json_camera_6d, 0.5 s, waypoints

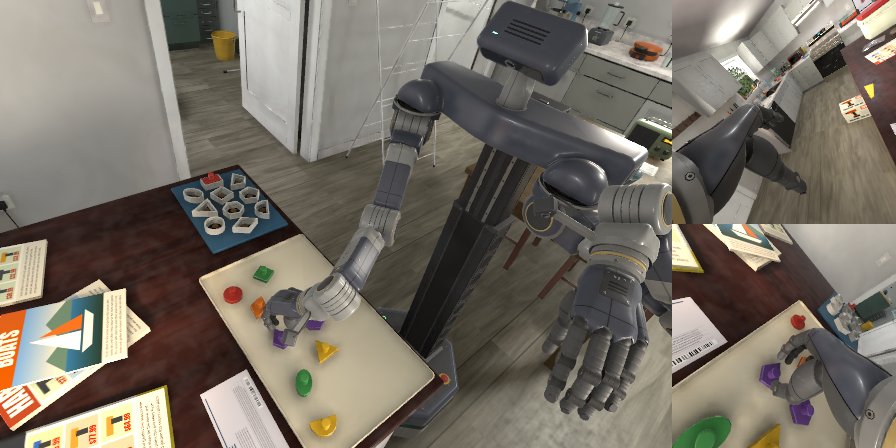R -124 241 862, -12 73 67, -82 -45 36, 35, tips 15 22 124, 24 72 125, 6 72 125, -10 41 66, -21 40 59. L 269 178 467, -32 89 32, 41 -17 89, 96, tips 15 12 123, 21 -106 124, 4 -106 125, -13 -107 122, -28 -104 102. Base. Camera 821, 12 -73 -67
{"right": {"position": [-0.124, 0.241, 0.862], "rotation": [-0.565, 0.504, -0.653, -0.817, -0.455, 0.355], "gripper": 0.035, "thumb": [0.015, 0.022, 0.124], "index": [0.024, 0.072, 0.125], "middle": [0.006, 0.072, 0.125], "ring": [-0.010, 0.041, 0.066], "little": [-0.021, 0.040, 0.059]}, "left": {"position": [0.269, 0.178, 0.467], "rotation": [-0.852, -0.418, 0.315, 0.415, -0.172, 0.894], "gripper": 0.096, "thumb": [0.015, 0.012, 0.123], "index": [0.021, -0.106, 0.124], "middle": [0.004, -0.106, 0.125], "ring": [-0.013, -0.107, 0.122], "little": [-0.028, -0.104, 0.102]}, "base": [0.000, 0.000, 0.000]}

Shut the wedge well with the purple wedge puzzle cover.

{"right": {"position": [-0.126, 0.257, 0.877], "rotation": [-0.565, 0.504, -0.653, -0.817, -0.454, 0.355], "gripper": 0.020, "thumb": [0.015, 0.029, 0.124], "index": [0.024, 0.062, 0.126], "middle": [0.006, 0.065, 0.125], "ring": [-0.010, 0.041, 0.065], "little": [-0.022, 0.040, 0.059]}, "left": {"position": [0.269, 0.178, 0.468], "rotation": [-0.852, -0.418, 0.315, 0.415, -0.171, 0.894], "gripper": 0.096, "thumb": [0.015, 0.012, 0.123], "index": [0.021, -0.106, 0.124], "middle": [0.004, -0.106, 0.125], "ring": [-0.013, -0.107, 0.122], "little": [-0.028, -0.104, 0.102]}, "base": [0.000, 0.000, 0.000]}
